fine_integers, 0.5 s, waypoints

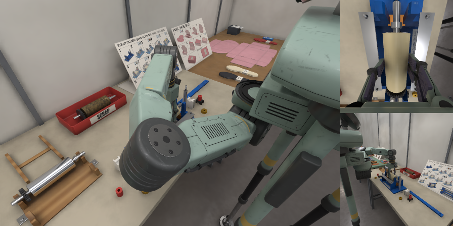R 519 30 911, 0 0 -100, -100 1 0, 55. Base. Camera 195 463 1385, 44 -62 -65, -81 -59 3
51910,2968,91102,22102,-22275,-22,5516,0,0,0

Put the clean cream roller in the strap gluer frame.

51834,2963,90645,22182,-22317,55,4542,19,-53,1
